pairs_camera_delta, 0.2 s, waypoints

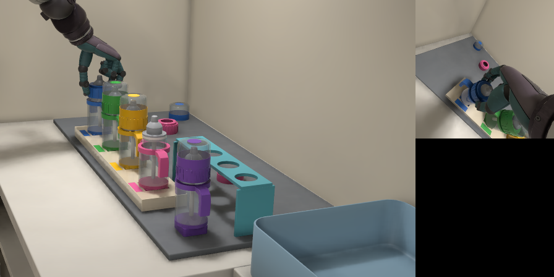R -254 -118 1628, -5 96 29, 78 -15 61, 51, tips 15 13 124, 24 79 125, 6 79 125, -10 43 56, -22 41 51. Base. Camera 1315, 4 -96 -29

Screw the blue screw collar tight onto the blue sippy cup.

position x=+0 y=+2 z=+0 rotation rx=-1.3 ry=+21.7 rz=+6.4 grip=-15 thumb thumb_x=+2 thumb_y=+19 thumb_z=-3 index index_x=-1 index_y=-8 index_z=-1 middle middle_x=-1 middle_y=-9 middle_z=-1 ring ring_x=+0 ring_y=+0 ring_z=+0 little little_x=+1 little_y=-1 little_z=+1 | base forward=-1 left=+1 turn_left=+0.0
